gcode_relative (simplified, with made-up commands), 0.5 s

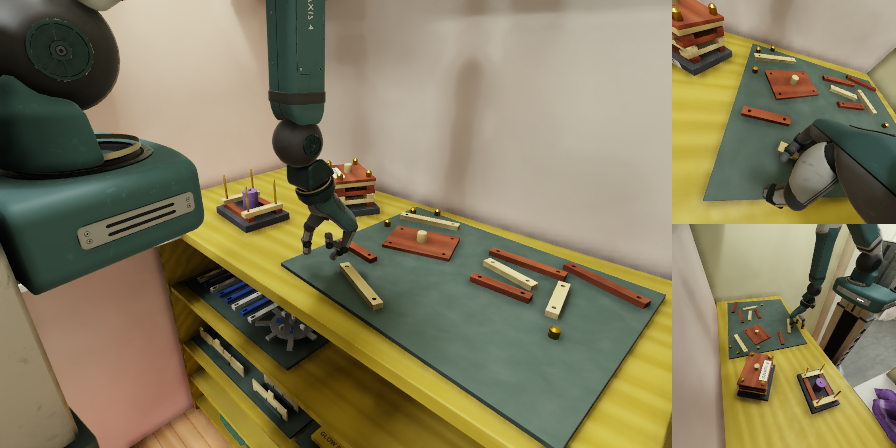R 403 -41 60, -10 37 -92, 71 -62 -33, 23, tips 15 20 124, 16 73 125, 6 44 74. Base. Camera -106 -461 424, 72 55 -42, 60 -80 -1

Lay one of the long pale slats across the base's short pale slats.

G91 G1 X-0.4 Y-3.7 Z-0.7 A0.5 B0.4 C-1.8 S23.1
